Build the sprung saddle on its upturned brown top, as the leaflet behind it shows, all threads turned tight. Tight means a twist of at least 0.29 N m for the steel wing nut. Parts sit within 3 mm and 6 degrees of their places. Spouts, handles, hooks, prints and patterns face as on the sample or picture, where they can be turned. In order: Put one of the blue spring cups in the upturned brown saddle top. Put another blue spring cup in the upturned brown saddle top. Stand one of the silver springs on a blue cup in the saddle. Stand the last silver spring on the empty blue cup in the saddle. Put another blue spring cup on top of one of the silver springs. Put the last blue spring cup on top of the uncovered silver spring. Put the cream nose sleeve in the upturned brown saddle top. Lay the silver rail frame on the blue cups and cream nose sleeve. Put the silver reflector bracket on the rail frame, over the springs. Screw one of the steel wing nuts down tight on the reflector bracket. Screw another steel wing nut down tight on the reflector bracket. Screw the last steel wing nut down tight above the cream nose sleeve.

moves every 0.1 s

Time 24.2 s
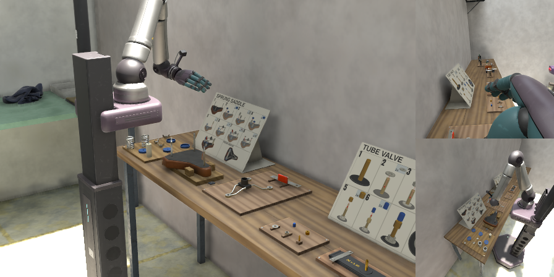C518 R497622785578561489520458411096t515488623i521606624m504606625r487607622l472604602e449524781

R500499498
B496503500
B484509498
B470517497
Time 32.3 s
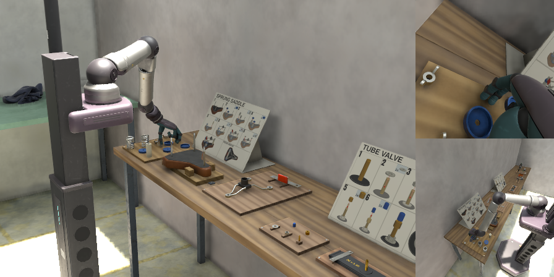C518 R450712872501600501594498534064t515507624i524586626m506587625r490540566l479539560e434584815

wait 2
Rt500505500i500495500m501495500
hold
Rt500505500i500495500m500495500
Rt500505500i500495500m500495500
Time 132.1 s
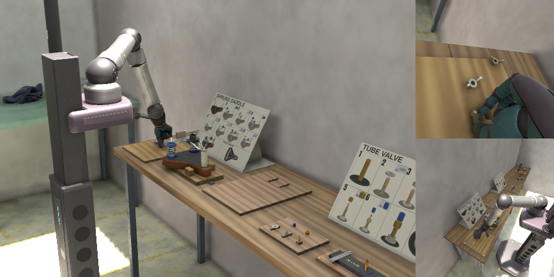C518 R441712861500600500520500598006t515532625i515562626m506544574r490540566l479539560e415576819

Rm500500497r500500497l501500497
Rt501505499i501496499r500500497
R501494497500498500500i500496499m500500497r500500497l501500497
R503484495500495500500m500500497l500501498
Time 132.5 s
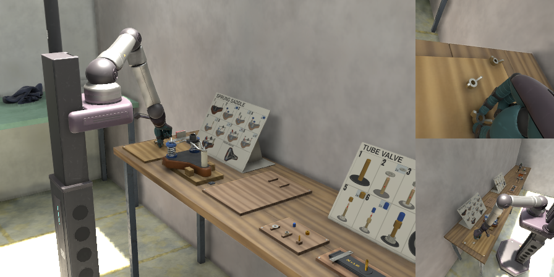C518 R441711861500600500519500598005t515533624i516561625m506544571r490540563l479539556e415576819

R509472488500488500500m500500497r500501498
R519462477500480501500
R529457466500473501500e553461468
R537455458500468501500e553462463
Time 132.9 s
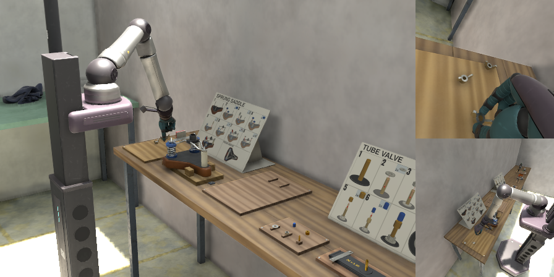C518 R447699854500600500496500600005t515533624i515561625m506544569r490541561l479540555e427565813

R540455452500464500500e542467465
R542456448500463500500e533473468
R543457446500462501500e525480474
R544459445499463501500e521486478
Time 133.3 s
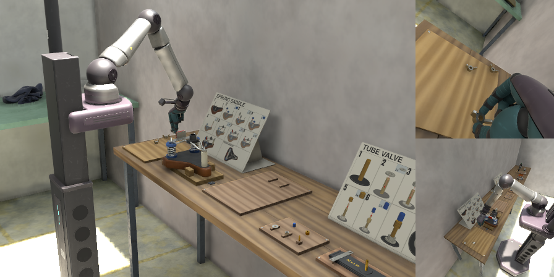C518 R461684838500600501455499589005t515533624i515561625m506544569r490541561l479540555e439555802

R545460444499463501500
R546462444499463500500
R545466445499464500500
R542471449499467500500
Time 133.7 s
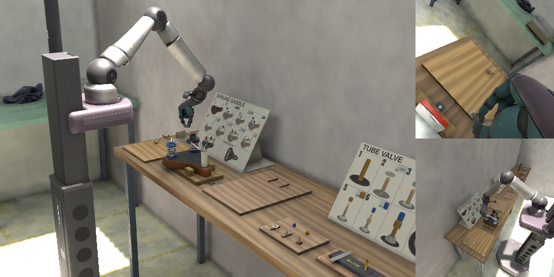C518 R477672820501600501422500563005t515533624i515561625m506544569r490541561l479540555e446552795

R534484459499473501500
R522500472499482501500
R511510485499490501500
hold
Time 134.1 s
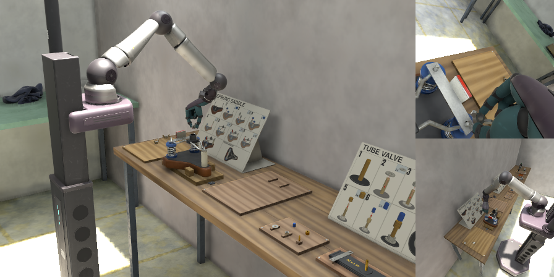C518 R484672811499600500411499545005t515533624i515561625m506544569r490541561l479540555e451556793

R501504498
hold
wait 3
R499503499
R499506500
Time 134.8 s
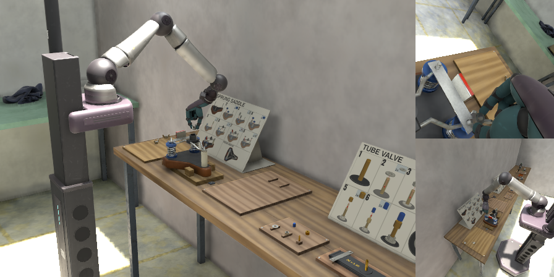C518 R484673811499600500411500545005t515533624i515561625m506544569r490541561l479540555e452557793

R499509500
R500510500
R500509499
R500508498
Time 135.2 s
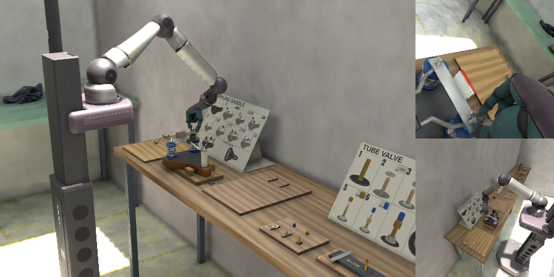C518 R484676811499600500411499545005t515533624i515561625m506544569r490541561l479540555e453559794

R499506498
R499506498
R499506499
R500506499
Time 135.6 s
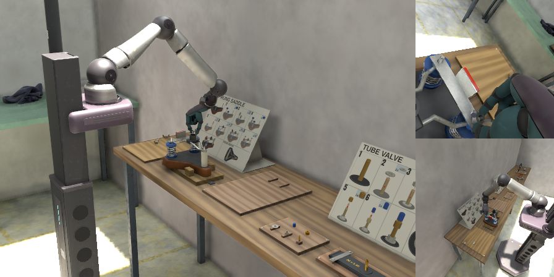C518 R484678811499600500411500545005t515533624i515561625m506544569r490541561l479540555e454561794

hold
hold
hold
R499498497t500503499i500497499
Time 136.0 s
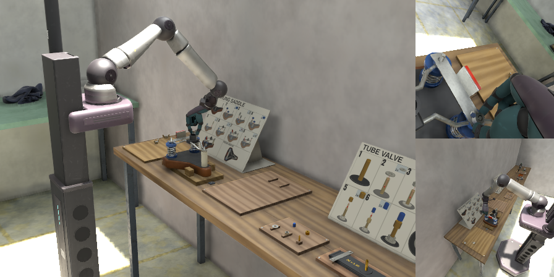C518 R484679811499600500411499545004t515533624i516560625m506544569r490541561l479540555e454562794

R499496497t500501500i500499500
R502495499t500499500i500501500
R507495502t500497500i499503500
R514497502503500505500t501495500i500505500
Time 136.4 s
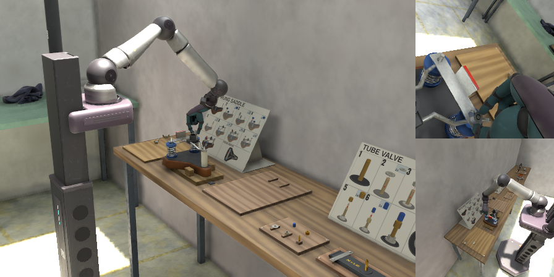C518 R485678811499600500411499545008t515531624i515563626m506544569r490541561l479540555e454561794

R520501501506500512500t500488500i500513500m500500502r500500502l500500502
R522504497509500517500r500499503l500499502
R521506494510500518500i500507500m500500502l500499503
R518505491510500517500m500500504r500500502l500500502
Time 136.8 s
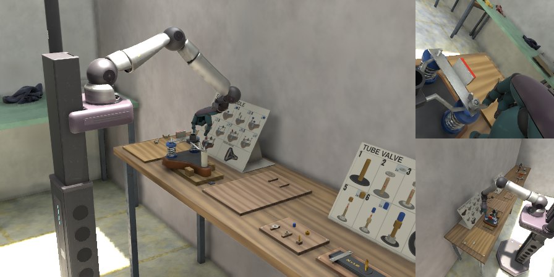C518 R492679811481598509412479544025t515520624i515576626m506544571r490540564l479539558e464572789

R516505489508500516500r500500502l500500502
R511503487506500511500
R506502486i500497499
R500500486i500496499
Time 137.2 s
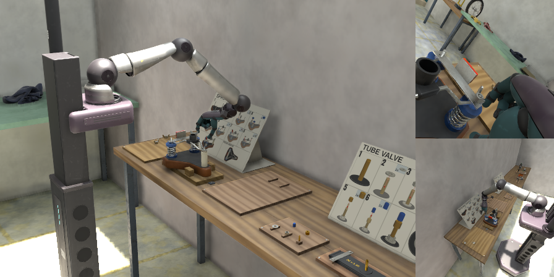C518 R495680808469594515416466542025t515519624i515576625m506544574r490540566l478539560e472582782

R496500487
R493499487i500497500
R491500489
R488499491
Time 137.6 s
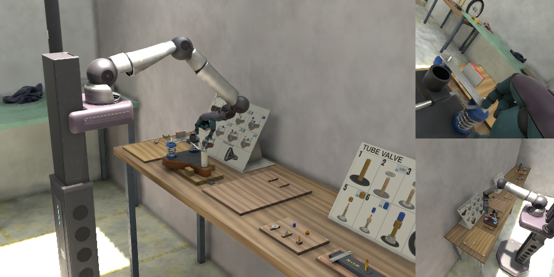C518 R493681804470594516416466542024t515519624i515573625m506544574r490540566l478539560e472580781

R486500494
R485499496
R485500499i500501500
R487499503i500502500
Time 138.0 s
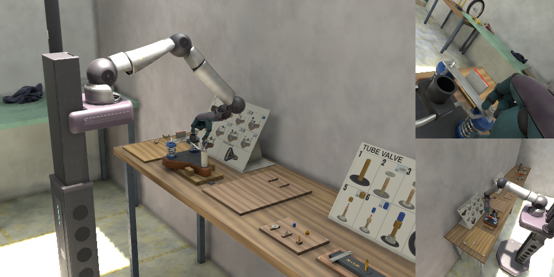C518 R489681803470594516416466542023t515519624i515571625m506544574r490540566l478539560e471577782

R488500507
R491500509i500503501
R494500511i500504501
R499499512i500504501
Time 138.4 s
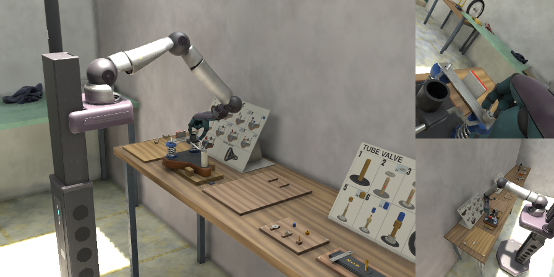C518 R486681806469594515416466542024t515519624i515573626m506544574r490540566l478539560e469576784

R502499512
R505499511i500503500
R508500510
R511500507i499502500
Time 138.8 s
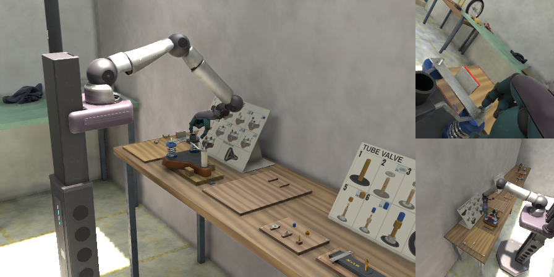C518 R487681810469594515416466542025t515519624i516575626m506544574r490540566l478539560e469578785

R513499505
R513499501
R513499498i499499499
R512500494i500498499
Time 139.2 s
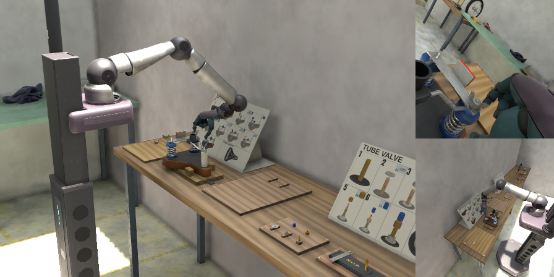C518 R492681811469594515416466542026t515519624i515578625m506544574r490540566l478539560e470581784

R511500491i500497499
R508500489i500496500
R505499488i500495500
R501499487
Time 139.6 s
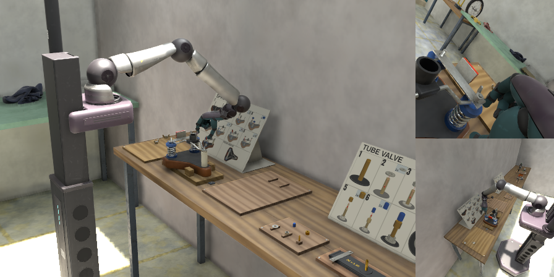C518 R495681808469594515416466542025t515519624i514576625m506544574r490540566l478539560e472582782

R497499486i501496500
R493500487i501496500
R490500488
R488500491e499491498
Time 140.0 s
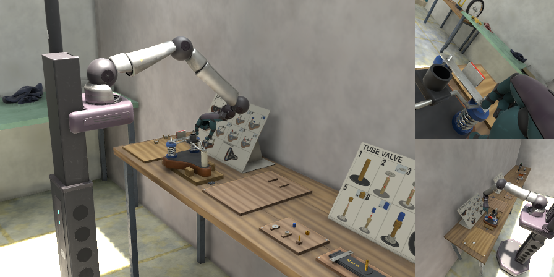C518 R493681804470594515416466542024t515519624i515572625m506544574r490540566l478539560e472580782

R486499493
R485499497i500501500
R485499500
R486499504i500503500
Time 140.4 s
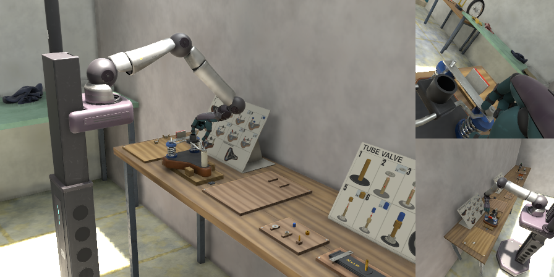C518 R488681803470594515416466542023t515519624i515571625m506544574r490540566l478539560e471577782

R488499506
R491500509i500504500
R495500511i500504500
R499500512i500504500
